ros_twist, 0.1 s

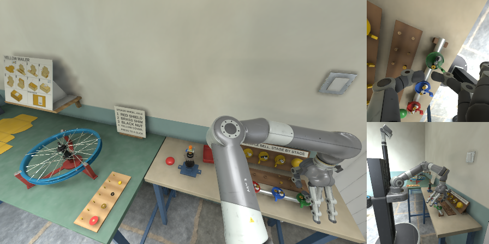R 454 -266 89, -7 -2 -100, -97 -25 7, 13, tips 0 -20 158, 30 121 160, 0 17 161, -30 122 160. Base. Camera 24 175 734, 76 17 -62, 22 -98 0

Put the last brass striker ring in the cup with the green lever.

twist: {linear: {x: 0.092, y: 0.048, z: -0.002}, angular: {x: -0.05, y: 0.12, z: 1.63}}
gripper: {position: 0.014}
thumb: {thumb_x: 0.000, thumb_y: 0.003, thumb_z: -0.011}
index: {index_x: 0.000, index_y: 0.010, index_z: -0.002}
middle: {middle_x: 0.000, middle_y: 0.000, middle_z: 0.000}
ring: {ring_x: 0.000, ring_y: 0.000, ring_z: 0.000}
cmd_vel: {linear: {x: 0.000, y: 0.000}, angular: {z: 0.00}}
